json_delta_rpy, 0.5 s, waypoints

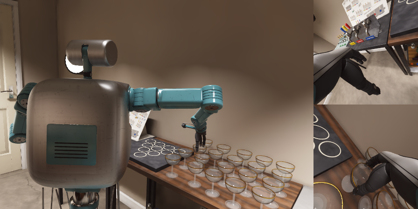R 332 -587 102, 0 0 -100, 87 -50 0, 75, tips 15 4 126, 21 95 126, 4 94 125. L 347 115 91, 0 0 -100, -100 0 0, 88, tips 15 5 124, 21 -98 125, 4 -98 125. Base. Camera -902 -270 555, 99 -4 -16, -3 -100 4

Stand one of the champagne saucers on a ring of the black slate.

{"right": {"position": {"x": 5.7, "y": 8.8, "z": 18.2}, "rotation": {"roll": 0.0, "pitch": 0.0, "yaw": 1.0}, "grip": 0.62, "thumb": {"thumb_x": 0.1, "thumb_y": 22.1, "thumb_z": -1.1}, "index": {"index_x": -1.0, "index_y": -17.1, "index_z": 0.0}, "middle": {"middle_x": 0.0, "middle_y": -9.0, "middle_z": 0.0}}, "left": {"position": {"x": 0.1, "y": -0.1, "z": 0.0}, "thumb": {"thumb_x": 0.1, "thumb_y": 0.3, "thumb_z": -0.1}, "index": {"index_x": -0.1, "index_y": -0.1, "index_z": -0.5}, "middle": {"middle_x": 0.0, "middle_y": -0.2, "middle_z": 0.0}}, "base": {"forward": -0.2, "left": -0.1, "turn_left": 0.0}}
